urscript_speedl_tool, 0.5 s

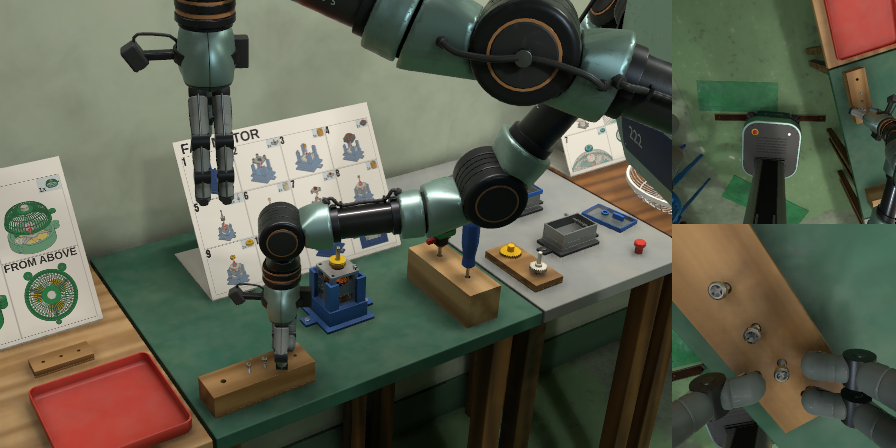R -75 914 1179, 0 100 0, -1 0 100, 19, tips 0 -19 130, 12 18 131, -12 17 131. L -130 417 881, -4 100 2, -19 -3 98, 126, tips 0 75 146, 12 -74 147, -12 -74 147. Base. Camera 964, 1 49 87, 100 -1 0

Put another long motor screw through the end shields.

speedl(in_tool([-0.001, 0.000, 0.000, 0.00, 0.00, 0.00]), a=5) # right
rq_move(238) # right
set_thumb([0.000, 0.012, 0.000]) # right
set_index([0.000, -0.011, 0.000]) # right
set_middle([0.000, -0.009, 0.000]) # right
speedl(in_tool([-0.008, -0.005, 0.008, 0.02, -0.04, -0.02]), a=5) # left
rq_move(0) # left
set_thumb([0.000, 0.000, 0.000]) # left
set_index([0.000, 0.000, 0.000]) # left
set_middle([0.000, 0.000, 0.000]) # left
set_base([0.000, 0.000, 0.000])
